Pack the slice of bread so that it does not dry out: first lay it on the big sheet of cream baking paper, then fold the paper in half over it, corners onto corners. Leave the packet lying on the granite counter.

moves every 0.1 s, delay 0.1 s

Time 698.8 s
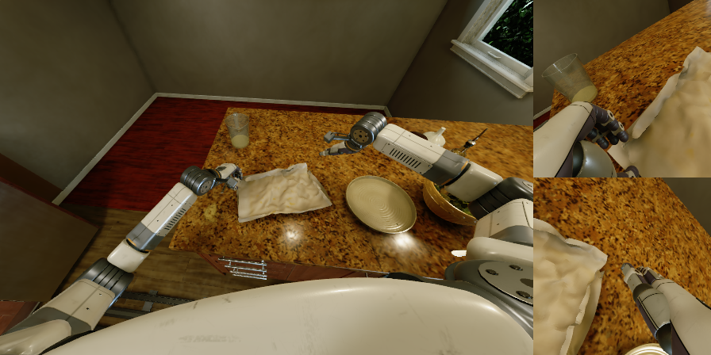C553 R566636361502594466492534594029t556604574i527643596m504653602r482644598l460623585e621581291 L466650359524597509474515405035t516474623i521426625m504423625r487420621l472418610e401618265 E491553

L478489519505508503500m500498500
L482491516504507502500
L489494510503505501500
L496498503
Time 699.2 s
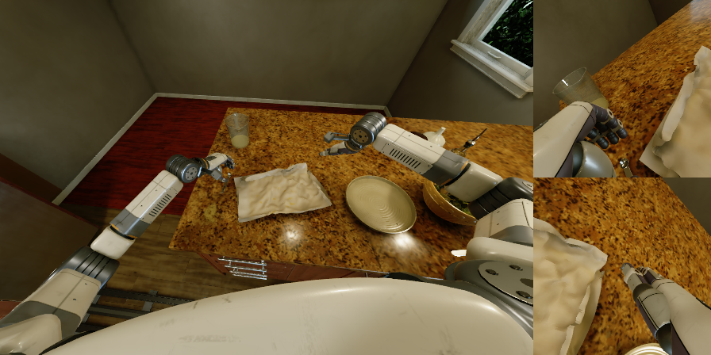C553 R566636361502594466492534594029t556604574i527643596m504653602r482644598l460623585e621581291 L458646367521597513462521410049t515485624i521421625m504421625r487420621l472418610e396612268 E491553

hold
hold
hold
Ri500500501
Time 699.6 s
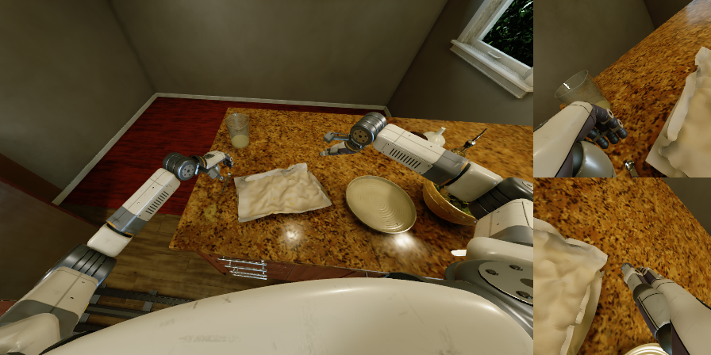C553 R565636361502594466492534594029t556604574i527643596m504653602r482644598l460623585e620581291 L457645367521597514462521410050t515485624i521421625m504420625r487420621l472418610e396612268 E491553

Rt510492505i499495506m500498503r500499501
Rt523467521i498486515m501487512r501480515l500492507
Rt514437539i497471523m501470520r504428519l505461519
Rt480415545i498470520m502464519r507402485l515426502
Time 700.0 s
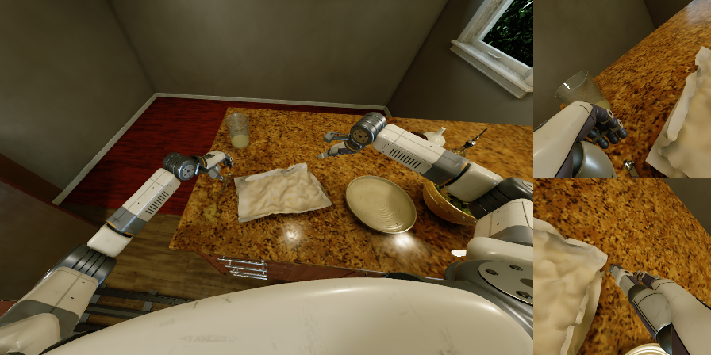C553 R565636361502594466492534594044t576575593i525630611m505639614r483617616l462610596e620581291 L457646367521597514462521410050t515485624i521421625m504420625r487420621l472418610e396612268 E491553

Rt441414530m501468511r507424455l517428469
Rt446444512i499489505m501481504r503468451l505457459
Rt467470499i500498501r501495475l506490471
Rt488490497
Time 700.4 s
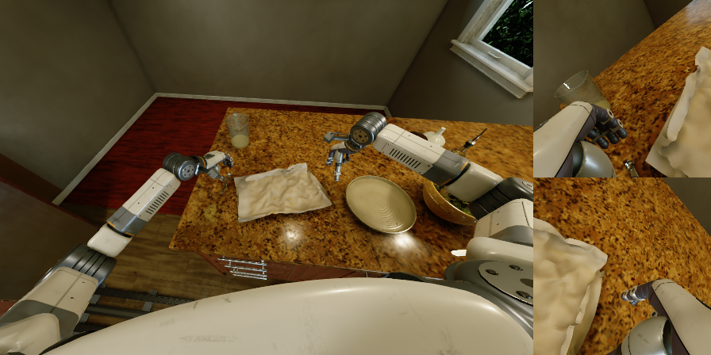C553 R565636361502594466492534594096t520492625i524605625m506607625r490541568l477538563e620581291 L457646367521597514462521410050t515485624i521421625m504420625r487420621l472418610e396612268 E491553

R499501501t495505500i500494501m500494500l502501496
R493504508503499500500t498515501i500488501m500488500
R487508515507497501500t499515501i500487501m500488500
R483511518509496501500t500512500i500489500m500488500
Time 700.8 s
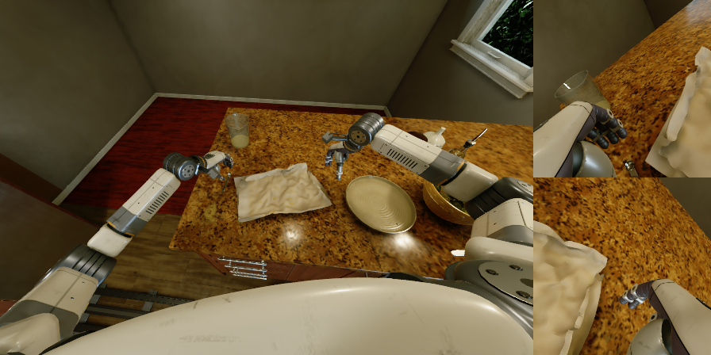C553 R563638364503596471490530595077t515502625i524594626m506596625r490540566l479539560e619583292 L457645367521597514462521410050t515485624i521421625m504420625r487420621l472418610e396612269 E491553

R483512519510497501500t500511500i500490500m500488500
R483512520510497502500t500506500i500490500m500488500
R484512519510497502500t500505500i500490500m500489500
R483513519510497502500t500504500i500496500m500495500
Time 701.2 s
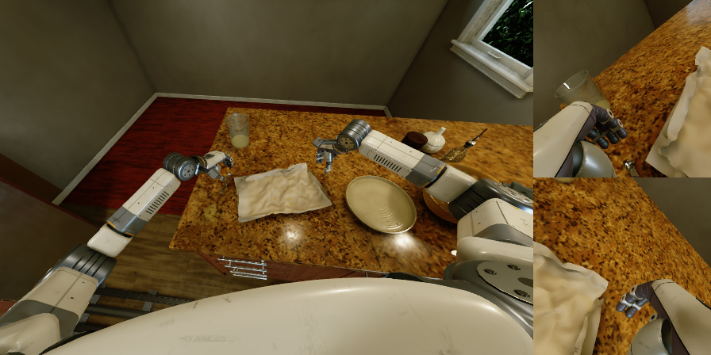C553 R556643373502599484485516598055t515512625i524581626m506581625r490540566l479539560e614588295 L457646367521597514462521410050t515485624i521421625m504420625r487420621l472418610e396612268 E491553

R483512520510497502500t500503500i500496500m500496500
R483512520510497501500t500503500e489510506
R483512519510497501500i500497500m500498500e489509506
R484511518510497502500t500511499i500493499m500494499r500500498l500500498
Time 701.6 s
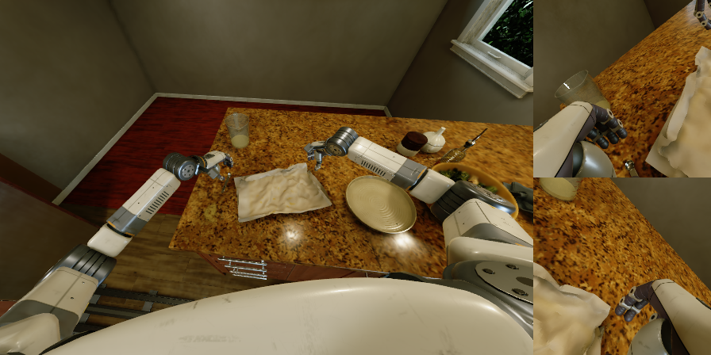C553 R548648382500600499480501598047t515515625i524577626m506578625r490540566l479539560e609592297 L457645367521597514462521410050t515485624i521421625m504420625r487420621l472418610e396612268 E491553

R486510516509497502500t500501500i500500499m500499500r500500499l501500500
R492506509i500502500m500501500r500500501
R497502503r500500501l500500501
hold
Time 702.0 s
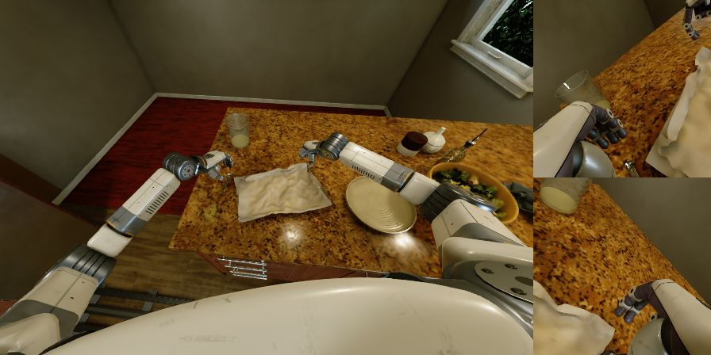C553 R544651387498600506478493597045t515517625i524577626m506577625r490540566l479539560e606595298 L457645367521597514462521410050t515485624i521421625m504420625r487420621l472418610e396612268 E491553

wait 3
R501500500
hold
hold
R500500499
hold
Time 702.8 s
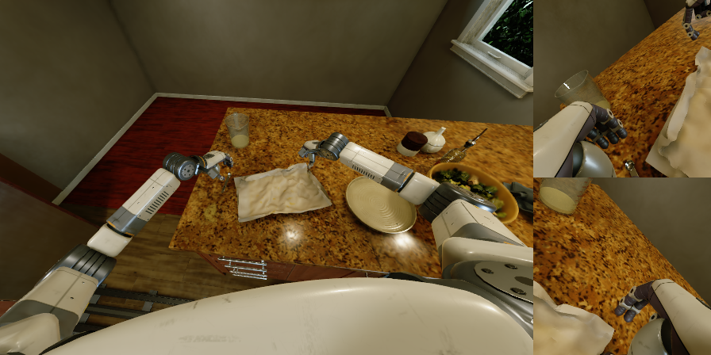C553 R545650387498600506478493597046t515516625i524577626m506577625r490540566l478539560e606595298 L457645367521597514462521410050t515485624i521421625m504420625r487420621l472418610e396612268 E491553

hold
R500510497500497500500
R500519493500495500500
R501522493500495500500
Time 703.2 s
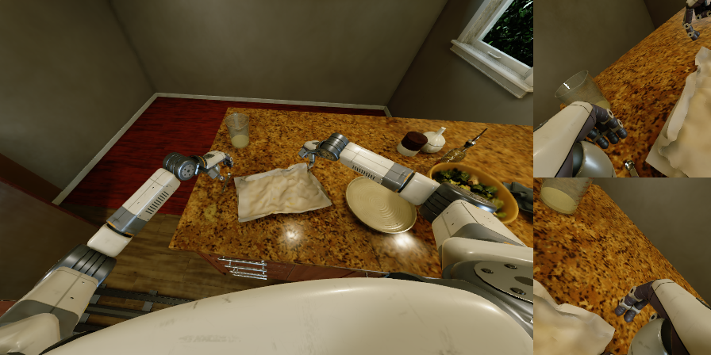C553 R545653386498600506475494597046t515516625i524577626m506577625r490540566l478539560e607596297 L457645367521597514462521410050t515485624i521421625m504420625r487420621l472418610e396612268 E491553

R501518496500497500500
R500516499499498500500
R500514500
R500514501499500499500
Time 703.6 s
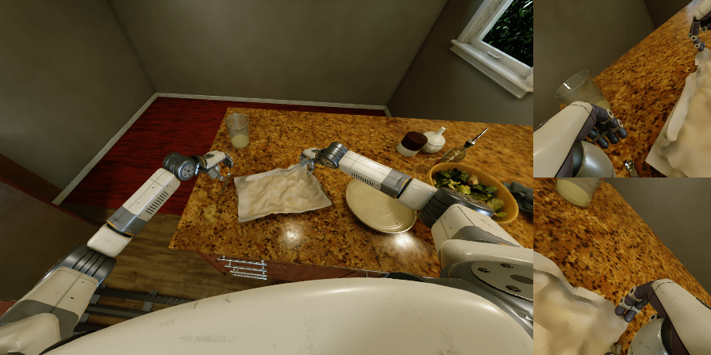C553 R545661384498600505471494596046t515516625i524577626m506577625r490540566l478539560e606598296 L457645367521597514462521410050t515485624i521421625m504420625r487420621l472418610e396612268 E491553

R500514500499500499500
R501514500
R501513501499500500500
R501508501
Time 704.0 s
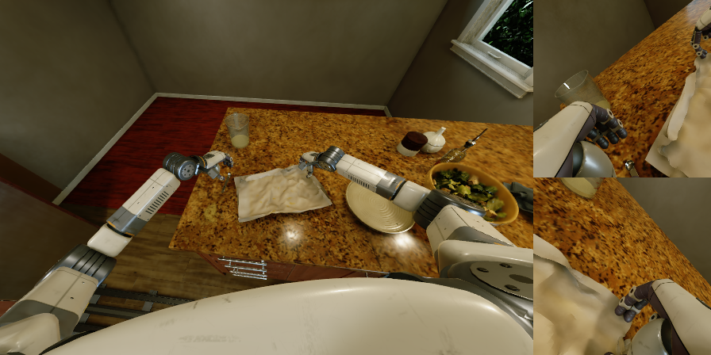C553 R545667384499600504471496596046t515516625i524577626m506577625r490540566l478539560e604600297 L457645367521597514462521410050t515485624i521421625m504420625r487420621l472418610e396612268 E491553

hold
hold
hold
hold
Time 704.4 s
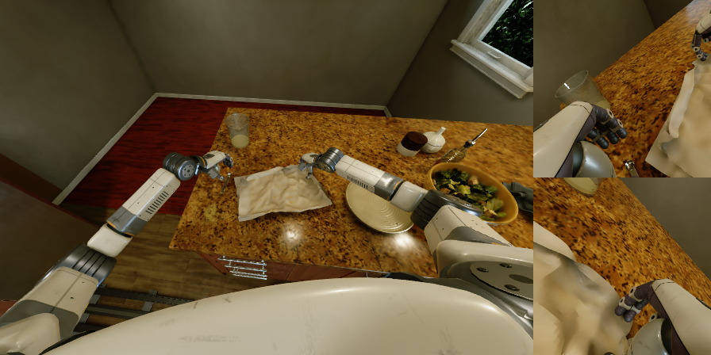C553 R545667385499600504471496596046t515516625i524577626m506577625r490540566l478539560e603600297 L457645367521597514462521410050t515485624i521421625m504420625r487420621l472418610e396612269 E491553

hold
hold
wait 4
R501502498t500506500i500495500m500495500
R501502497
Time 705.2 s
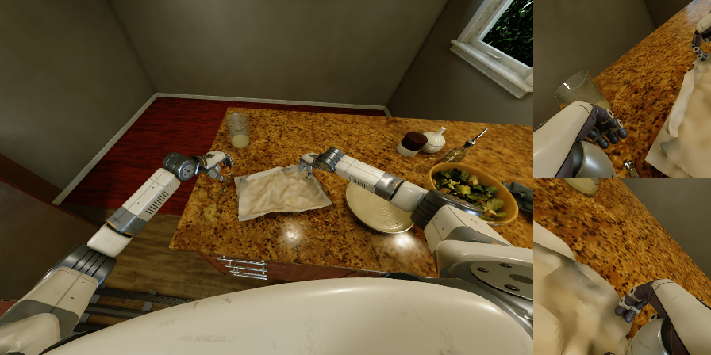C553 R545667385499600504471496596046t515516625i524577626m506577625r490540566l478539560e604600297 L457645367521597514462521410050t515485624i521421625m504420625r487420621l472418610e396612269 E491553

R502502496t500506500i500494500m500495500
R502502497t500505500i500494500m500495500
R501503497t500505500i500494500m500495500
R501503497t500504500i500494500m500495500
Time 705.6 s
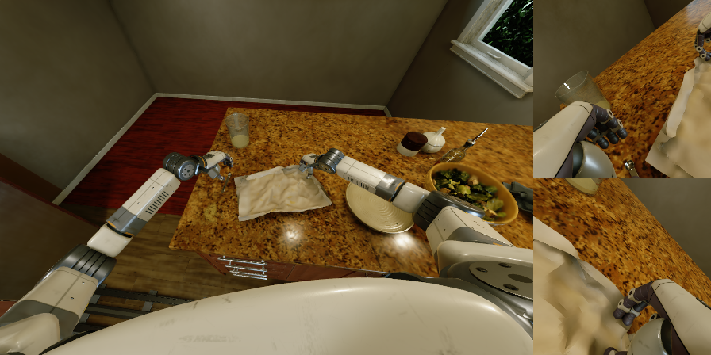C553 R546667383499600504471496596033t515523625i524571626m506570625r490540566l478539560e604600296 L457645367521597514462521410050t515485624i521421625m504420625r487420621l472418610e396612269 E491553

R502503496t500505500i500493500m500495500
R502503496t500506500i500493500m500495500
R502503496t500506500i500492499m500494500
R502503496t500507500i500491499m500494500
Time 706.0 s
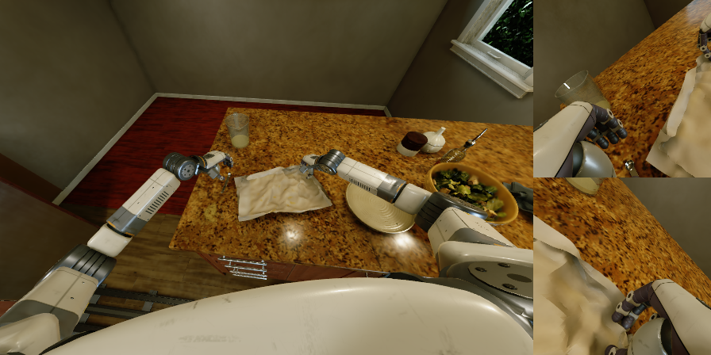C553 R546667382499600504471496596024t515526625i524565626m506566626r490540566l478539560e605600295 L457645367521597514462521410050t515485624i521421625m504420625r487420621l472418610e396612269 E491553

R502503496t500507499i499492499m500494499
R502503496t500508499i499493499m500494499
R502503496t500508499i499493499m500494499
R502503496i500494500m500495500
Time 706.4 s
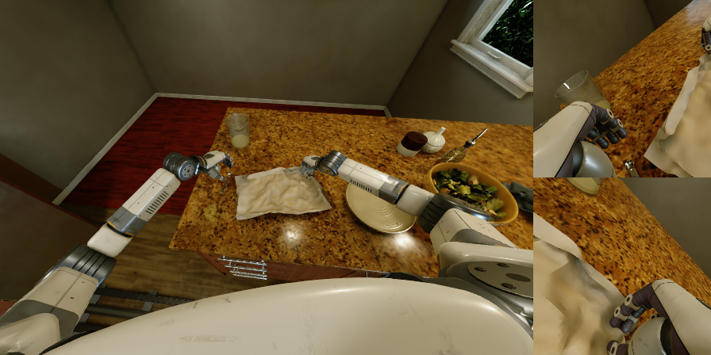C553 R546667381499600504471496596010t515533625i524557626m506559625r490540566l478539560e606600294 L457645367521597514462521410050t515485624i521421625m504420625r487420621l472418610e396612269 E491553

R502503496t500505500i500494500m500495500
R502503496t500506500i500493499m500495500
Rt500506500i500493499m500495500
Rt500507500m500495500
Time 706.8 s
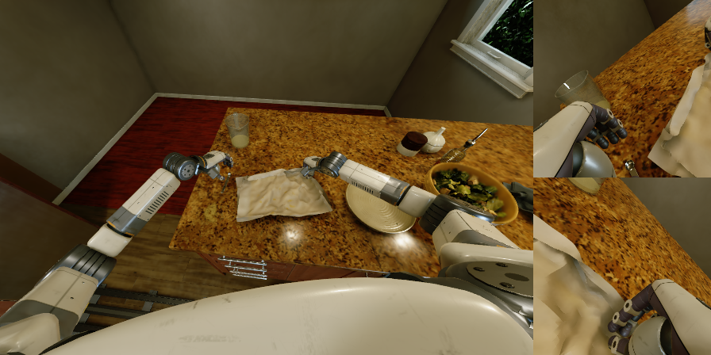C553 R547667379499600504471496596001t515537625i525551626m506555626r490540566l478539560e607600293 L457645367521597514462521410050t515485624i521421625m504420625r487420621l472418610e396612269 E491553

Rt500508499i499497499m500498499
Rt501512496i498496498m499494497
Rt503529487i495489495m498485492r500500497l501500498
Rt505542475i493482490m498478487
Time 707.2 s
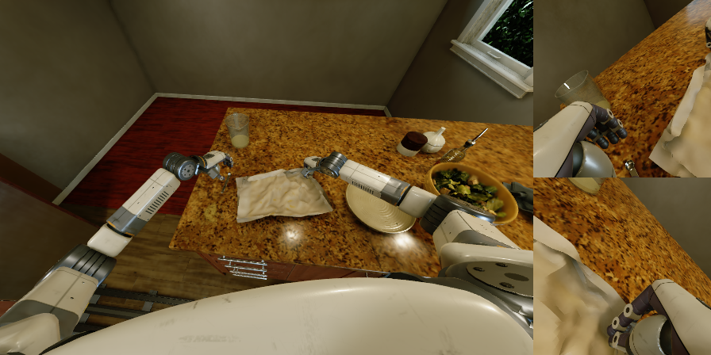C553 R547667379499600504471496596000t515541625i523545624m506554626r490540566l478539560e607600293 L457645367521597514462521410050t515485624i521421625m504420625r487420621l472418610e396612269 E491553

Rt508544472i493481489m500477486r500500497l501500497
Rr500500497
Rm500477485r500500497l501500498
Rt507537475r500500497l501500498
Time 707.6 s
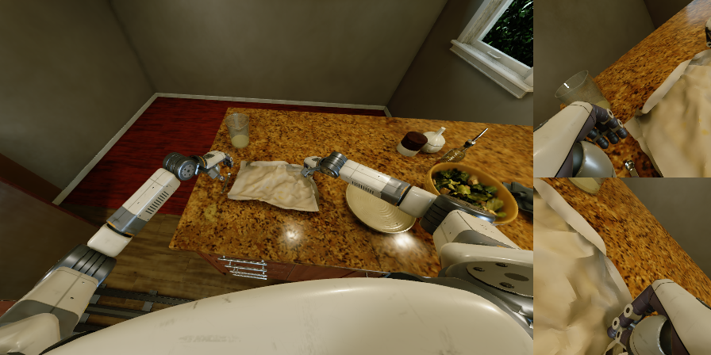C553 R547667379499600504471496596000t514548622i523545624m505554626r490540562l479539556e607600293 L457645367521597514462521410050t515485624i521421625m504420625r487420621l472418610e396612269 E491553

Rr500500497l500500498
Rl500500498
Rr500501497l500500498
R500503499l500501498
hold
Rr500501499l500501499
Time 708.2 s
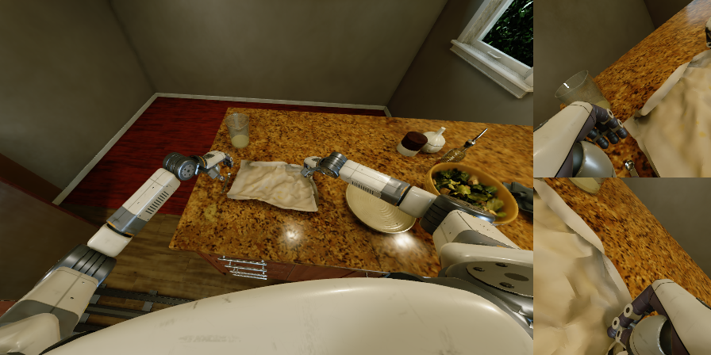C553 R547668379499600504471496596000t514548622i523545624m505553626r490542556l478541551e607600293 L457645367521597514462521410050t515485624i521421625m504420625r487420621l472418610e396612269 E491553

Rl500501499
Rr499501499
Rr499501499l500501499
Rr500502499
Rt507536476i493482489r500501500
R500501500t505523486i497492496m500486490r500500502l500499501
R500499500t502496499i501508501m501504497r500498506l501499503
R500497501t501475503i501523502m502517500l501497506
R499495502t501470505i501522502m503519503r500499507l501498507
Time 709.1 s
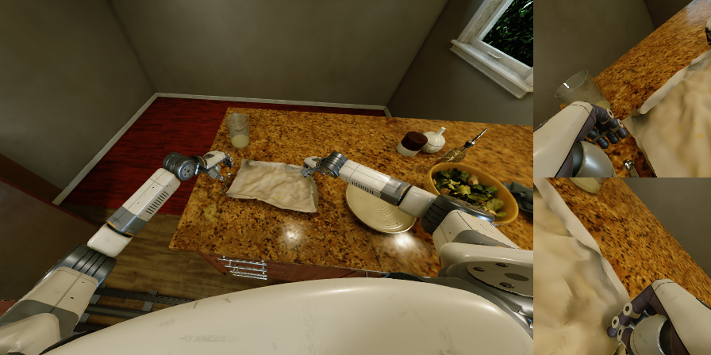C553 R547667379499600504471496596000t514552619i524548624m503551622r490541560l478541553e607599293 L457645367521597514462521410050t515485624i521421625m504420625r487420621l472418610e396612268 E491553

R499494503m501517503
R499494503i499509500m501506501r500499503
R499493504m501503500r500500502l500500501
R499492504r500500501
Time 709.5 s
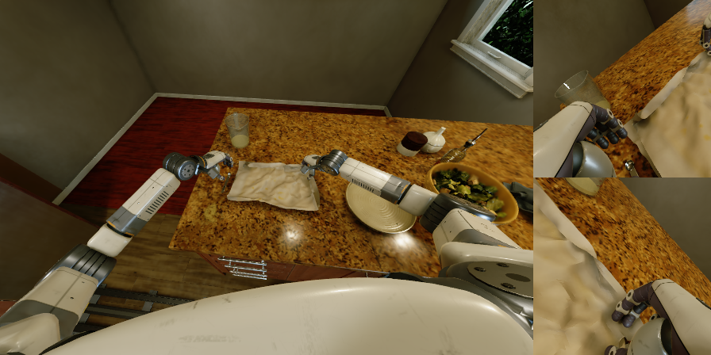C553 R546665380499600504471496596032t515523625i524570626m506571626r490540565l479539559e607599294 L457645367521597514462521410050t515485624i521421625m504420625r487420621l472418610e396612269 E491553

R499490504
R499487503
R499483503e503490505
R499479503
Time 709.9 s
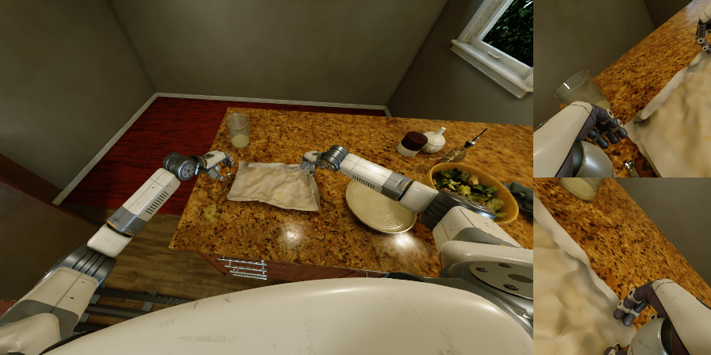C553 R546660382499600504471496596034t515522625i524571626m506571625r490540566l479539559e608596296 L457645367521597514462521410050t515485624i521421625m504420625r487420621l472418610e396612268 E491553

R499478503
R499478502
R500482501
R500487501
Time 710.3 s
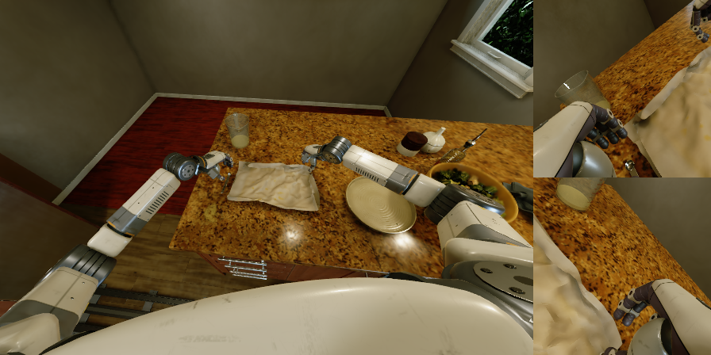C553 R546651383499600504471496596034t515522625i524571626m506571625r490540566l479539559e609593297 L457646367521597514462521410050t515485624i521421625m504420625r487420621l472418610e396612268 E491553

R500493500
hold
R500500500
hold
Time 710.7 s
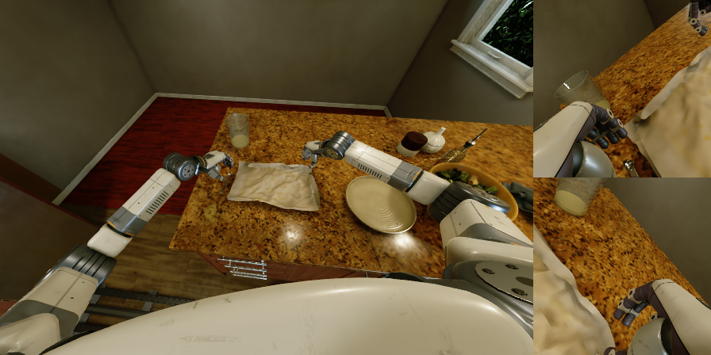C553 R546648383499600504471496596034t515522625i524571626m506571625r490540566l479539559e609592297 L457646367521597514462521410050t515485624i521421625m504420625r487420621l472418610e396612268 E491553

R502500500
R512501499505502501500
R522502498510505502500
R529503497512506503500
R531503497513506504500
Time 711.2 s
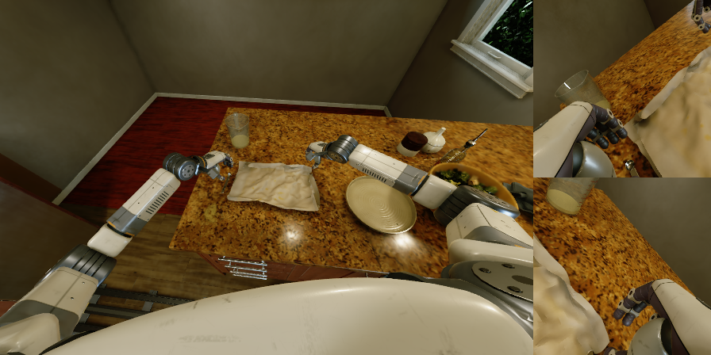C553 R552649383497599513476487596034t515522625i524571626m506571625r490540566l479539559e615592290 L457646367521597514462521410050t515485624i521421625m504420625r487420621l472418610e396612268 E491553

R529503498513505503500
R524503498511505502500
R513501499507503502500
hold
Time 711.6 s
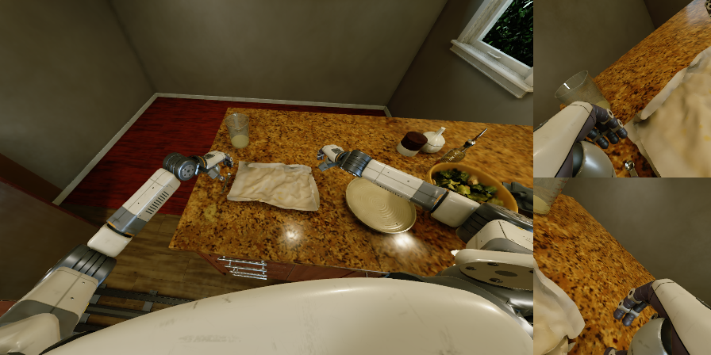C553 R563650382495595530483470594034t515522625i524571626m506571625r490540566l479539559e620593281 L457646367521597514462521410050t515485624i521421625m504420625r487420621l472418610e396612268 E491553

hold
hold
hold
Lt500500501i500499500
Lt515493501i501489500m500496501r500499500
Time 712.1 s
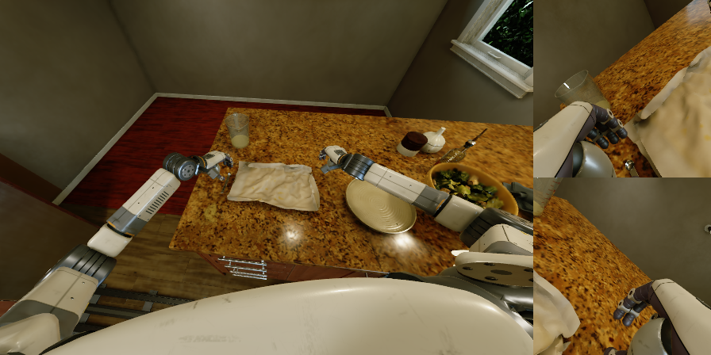C553 R563650383494595531484469594034t515522625i524571626m506571625r490540566l479539559e620593281 L457646367521597514462521410050t515485624i521421625m504420625r487420621l472418610e396612268 E491553

Lt542471493i503467495m500480502r499488501l499497499
Lt552449477i504450483m500457497r498465497l495484495
Lt536435461i505453476m500440482r496447484l491474489
Lt503437455i503473482m501454480r496455480l490468481
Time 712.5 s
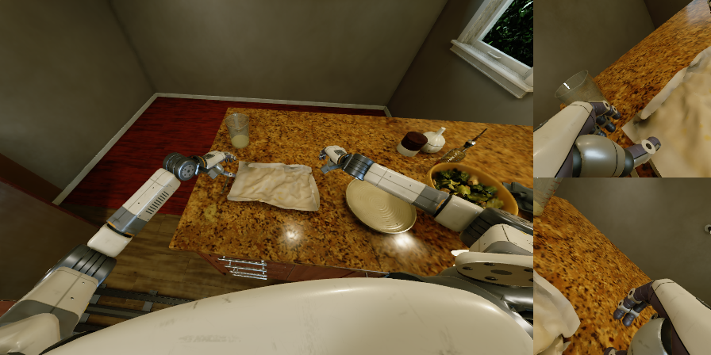C553 R563650383494595531484469594034t515522625i524571626m506571625r490540566l479539559e620593281 L457646367521597514462521410049t571438604i525372611m504377623r485385619l467403605e396612268 E491553

Lt486458469i502489490m501475484r498476485l493476482
Lt489481486i501493493m500490492r499490491
Lt493494497m500494495r499493493l499494493
Lt495498500m500495495
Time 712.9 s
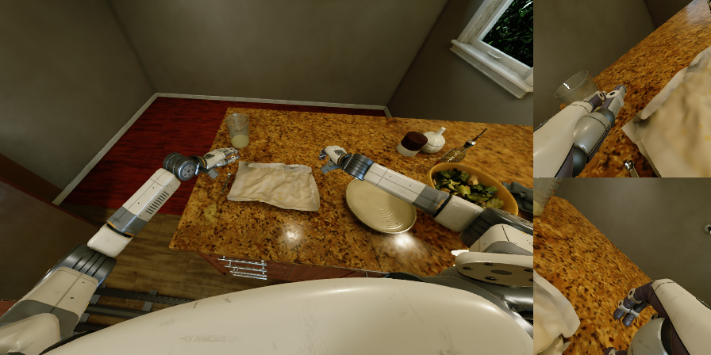C553 R563650383494595531484469594034t515522625i524571626m506571625r490540566l479539559e620593281 L457646367521597514462521410030t560398574i527358598m504349605r483358601l461379587e396612268 E491553

Rt515507500i501510501m500505502r500500501
Rt540526492i502535496m500523504r500500517l500499504 Lr500499499
Rt550546477i503559482m499557495r496526548l497508529
Rt536559461i502556474m498570479r493578546l487543544
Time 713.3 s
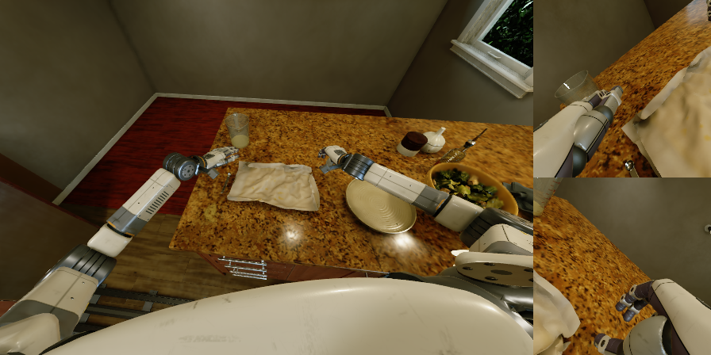C553 R563650383494595531484469594042t554545618i526607622m506598629r490541588l480538568e620593281 L457646367521597514462521410030t555396574i527357597m504346602r482355597l460377585e396612268 E491553

Rt501560455i501535477m498554474r492598515l479574527
Rt487540469i500514487r496577484l481572498
Rt487519485i500506494m499509491l494543482
Rt493505498i500503497r500510491l500513490
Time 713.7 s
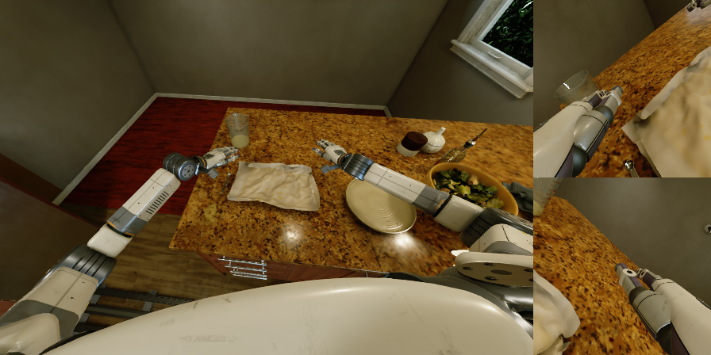C553 R563650383494595531484469594029t558603574i527642598m504652604r482642602l458617591e620593281 L457646367521597514462521410030t555396574i527357597m504346602r482355597l460377585e396612268 E491553

R499500499499500499500m500502498r500503496l502506494 L499501499500501501500
R493495492495498498500 L496506495500506502500
R486490485490497497500i500500499 L493511490500512503500
R481486479486496497500i500500499 L490515487500516504500
